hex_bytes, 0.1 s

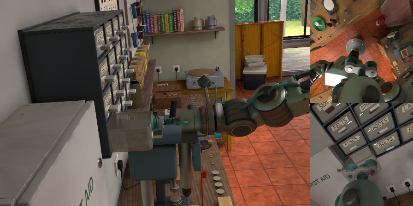R -27 291 721, -100 0 4, 3 26 96, 0. L 483 168 477, 0 100 0, -67 0 74, 40. Camera 1700, -3 32 95, 100 8 0

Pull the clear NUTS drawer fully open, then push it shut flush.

7FD7F47E4800800800FFF800800800800800800000
